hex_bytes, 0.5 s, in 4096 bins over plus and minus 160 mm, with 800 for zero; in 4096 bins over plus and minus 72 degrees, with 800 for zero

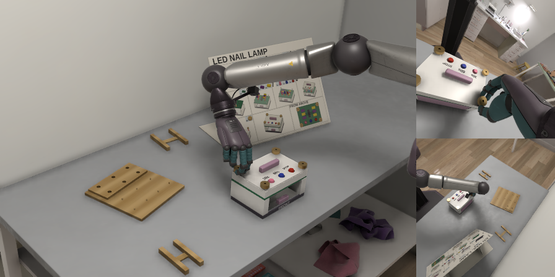R 105 783 1243, 0 100 0, 46 0 -89, 19, tips 15 30 124, 24 65 126, 6 63 126, -10 40 66, -21 39 59. Base. Camera 891, 2 49 87, 100 -3 0

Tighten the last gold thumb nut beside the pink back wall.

84481380D802807AFDFF981890C7937EB7807D67F377C7C68027FA7C780780D7C7800800800
